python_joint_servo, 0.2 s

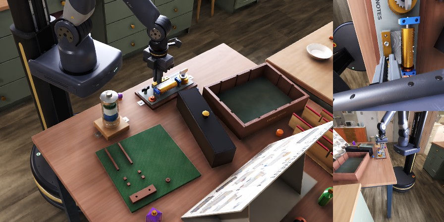R joints -10 25 111 0 44 109, 398 60 895, 1 0 -100, 99 -16 1, 7. Torso joints 482. Base. Camera 885 -810 1745, -31 62 -72, 87 50 5
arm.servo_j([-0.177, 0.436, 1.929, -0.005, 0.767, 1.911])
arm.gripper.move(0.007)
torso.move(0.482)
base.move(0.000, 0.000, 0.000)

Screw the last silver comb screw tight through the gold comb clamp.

arm.servo_j([-0.178, 0.435, 1.935, -0.007, 0.756, 2.393])
arm.gripper.move(0.000)
